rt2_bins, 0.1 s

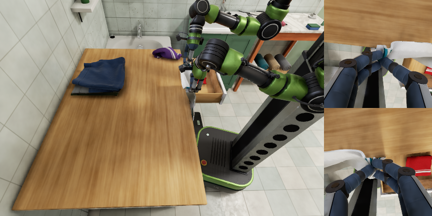R 445 -43 1042, 12 3 -99, 27 -96 0, 0, tips 0 -16 144, 12 -2 145, -12 -1 144. L 382 156 1042, 7 2 -100, 34 -94 0, 0, tips 0 13 144, 12 0 145, -12 -1 146. Base. Camera 380 705 1564, 15 -60 -78, -96 -28 3

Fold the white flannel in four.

0 134 130 125 127 129 128 255 128 128 128 128 128 128 128 128 128 134 130 125 128 129 128 255 128 128 128 128 128 128 128 128 128 128 128 128
